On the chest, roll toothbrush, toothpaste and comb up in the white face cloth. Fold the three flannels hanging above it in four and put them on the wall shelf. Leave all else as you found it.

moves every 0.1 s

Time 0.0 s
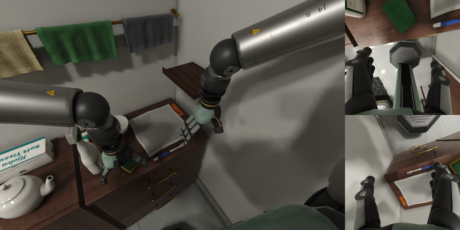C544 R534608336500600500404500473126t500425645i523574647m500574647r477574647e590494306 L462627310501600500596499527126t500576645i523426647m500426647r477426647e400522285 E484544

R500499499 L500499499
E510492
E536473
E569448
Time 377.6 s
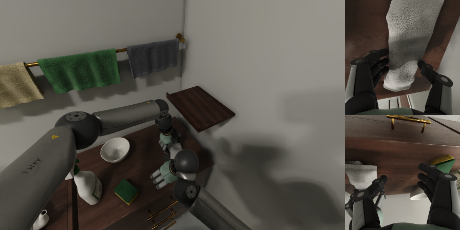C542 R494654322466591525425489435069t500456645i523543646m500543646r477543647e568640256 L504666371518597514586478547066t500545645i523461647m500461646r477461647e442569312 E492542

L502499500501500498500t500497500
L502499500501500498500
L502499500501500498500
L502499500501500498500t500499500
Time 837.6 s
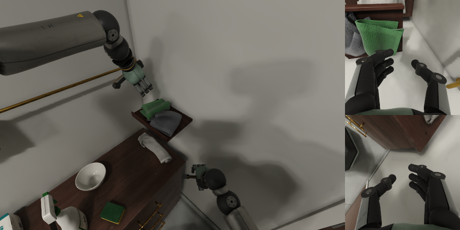C542 R536681333490589545498455589028t500476645i523522647m500522647r477522647e577638223 L469589399516589543431478569039t500530645i523472647m500472647r477472647e419523303 E492542

L513521514499489494500
L512522513499489494500
L512521513500489495500
L511520512500490496500
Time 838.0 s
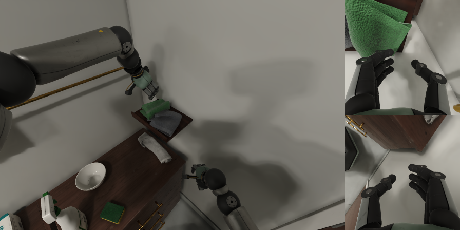C542 R536681333490589545498455589028t500476645i523522647m500522647r477522647e577638223 L475599405516588544419486557039t500530645i523472647m500472647r477472647e427531308 E492542

L509516509500492496500
L506511506500494497500
L503505502
L500500499501499500500
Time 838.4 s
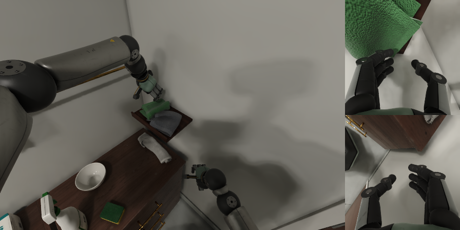C542 R536681332490589545498455589028t500476645i523522647m500522647r477522647e577638223 L477604408515588545414490549039t500530645i523472647m500472647r477472647e432535310 E492542

L499499498
hold
hold
hold
L499499499
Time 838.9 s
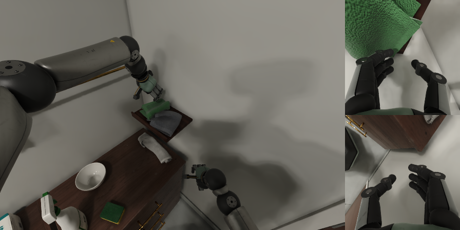C542 R536681332490589545498455589028t500476645i523522647m500522647r477522647e577638223 L477604409515588546413489549039t500530645i523472647m500472647r477472647e431535310 E492542

L498499498
hold
hold
hold
L500501499
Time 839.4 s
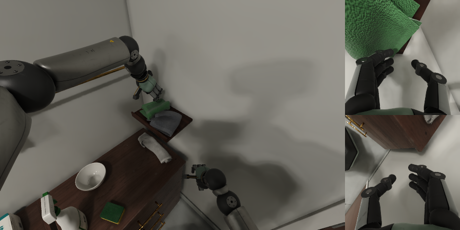C542 R536681333490589545498455589028t500476645i523522647m500522647r477522647e577638223 L477604409515588546413489549039t500530645i523472647m500472647r477472647e431535310 E492542

L500503499
L499506499
L499507499
L500508499
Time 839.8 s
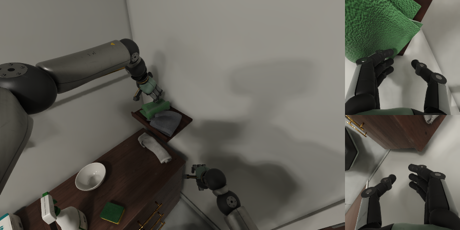C542 R536681333490589545498455589028t500476645i523522647m500522647r477522647e577638223 L477607409515588546413489549039t500530645i523472647m500472647r477472647e431537310 E492542

L500509499
L500509499
L500508499
L500506498
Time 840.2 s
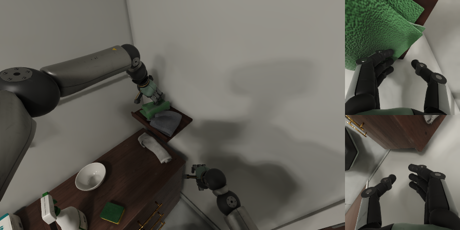C542 R536681332490589545498455589028t500476645i523522647m500522647r477522647e577638223 L477611409515588546413489549039t500530645i523472647m500472647r477472647e431539311 E492542

L500504498
hold
hold
L499500499
hold
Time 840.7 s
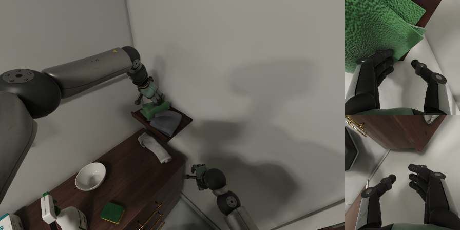C542 R536681333490589545498455589028t500476645i523522647m500522647r477522647e577638223 L477613409515588546413489549039t500530645i523472646m500472647r477472647e431540311 E492542

hold
Li500499501
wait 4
L499500499i500499500
L498501501
L496501502
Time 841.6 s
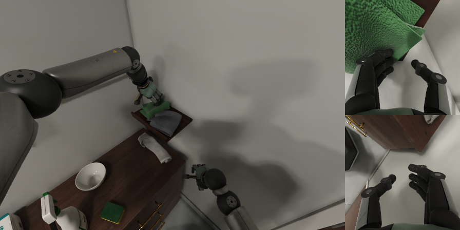C542 R536681333490589545498455589028t500476645i523522647m500522647r477522647e577638223 L477613410515588546413489549039t500530645i523471647m500472647r477472647e431540311 E492542

L495500503
L493500504500500500500i500501500
L493500505
L493500504
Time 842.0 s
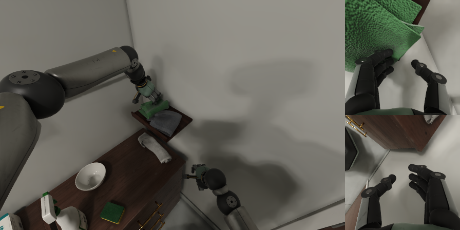C542 R536681333490589545498455589028t500476645i523522647m500522647r477522647e577638223 L474613412515588545413490549039t500530645i523471647m500472647r477472647e433541311 E492542

L494500503i500502500
L494500503
L496500502
Li500502500
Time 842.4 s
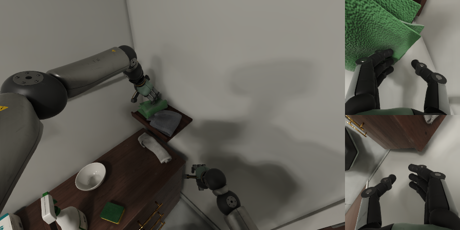C542 R536681333490589545498455589028t500476645i523522647m500522647r477522647e577638223 L472613414515588545413490549039t500530645i523471647m500472647r477472647e434541312 E492542

L499500499
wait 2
L499496499
L499492499
L500487498
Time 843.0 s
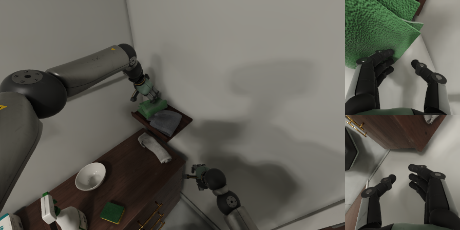C542 R536681333490589545498455589028t500476645i523522647m500522647r477522647e577638223 L472611414515588545413490549039t500530645i523472647m500472647r477472647e434541311 E492542

L501483497
L501480496
L501480495i500499500
L502481493e500487497
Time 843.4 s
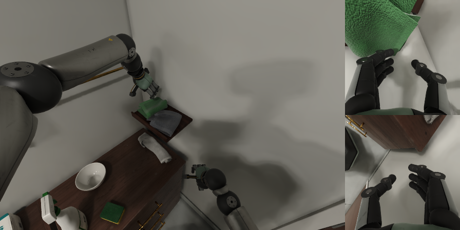C542 R536681332490589545498455589028t500476645i523522647m500522647r477522647e577638223 L473604413515588546413489549039t500530645i523473647m500472647r477472647e434536311 E492542

L503483491
L505484489
L508488488
L512492487499501502500
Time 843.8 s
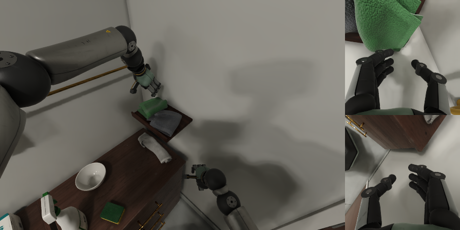C542 R536681333490589545498455589028t500476645i523522647m500522647r477522647e577638223 L476597409515588545413489549039t500530645i523472647m500472647r477472647e432531309 E492542

L513497487498502505500
L515499488497504508500
L514499489497505509500
L512499492497504508500
